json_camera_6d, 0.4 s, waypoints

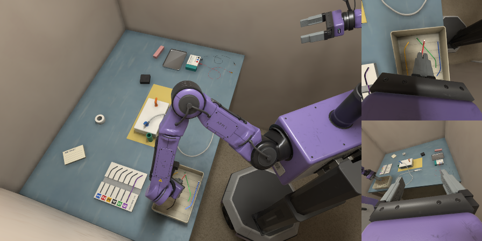R 470 -342 921, -86 7 50, 26 -79 55, 94. L -8 259 1011, 32 10 94, 79 51 -33, 2. Base. Camera 1894, -5 -49 -87
{"right": {"position": [0.470, -0.342, 0.921], "rotation": [-0.440, -0.604, -0.665, 0.255, -0.794, 0.552], "gripper": 0.094}, "left": {"position": [-0.008, 0.259, 1.011], "rotation": [0.516, -0.853, -0.080, 0.795, 0.511, -0.327], "gripper": 0.002}, "base": [0.000, 0.000, 0.000]}

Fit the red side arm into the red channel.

{"right": {"position": [0.470, -0.342, 0.921], "rotation": [-0.440, -0.604, -0.665, 0.255, -0.794, 0.552], "gripper": 0.094}, "left": {"position": [-0.082, 0.257, 1.016], "rotation": [0.846, -0.413, -0.338, 0.218, 0.845, -0.488], "gripper": 0.000}, "base": [0.000, 0.000, 0.000]}
